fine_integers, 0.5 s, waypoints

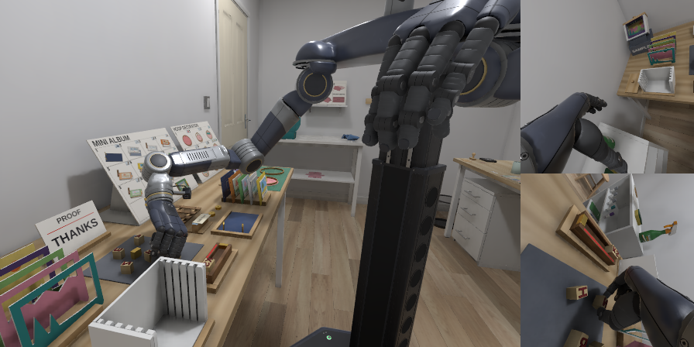R 565 -155 29, 45 19 -87, -39 92 0, 9, tips 15 29 124, 15 61 125, 6 44 73, -10 40 65, -21 39 59. L 395 262 359, 0 0 -100, -100 0 0, 96, tips 15 12 123, 21 -106 124, 4 -106 125, -13 -107 122, -28 -104 102. Base. Camera 666 400 384, -53 -81 -26, -84 55 2
56473,-15523,2878,-5188,25879,1379,887,1523,2894,12391,1546,6141,12508,613,4420,7337,-1001,4019,6480,-2119,3941,5852,39500,26185,35921,22194,-22185,-20,9600,1509,1199,12309,2108,-10565,12424,400,-10618,12530,-1251,-10691,12154,-2811,-10441,10219,0,0,0

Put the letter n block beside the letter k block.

56266,-15421,5921,-5186,25877,1384,0,1720,4487,11945,1844,4590,11957,620,4434,6746,-996,4007,5975,-2047,3997,5364,39554,26254,35888,22206,-22187,-16,9600,1509,1200,12309,2108,-10565,12424,401,-10618,12530,-1251,-10691,12154,-2811,-10441,10219,-22,0,1
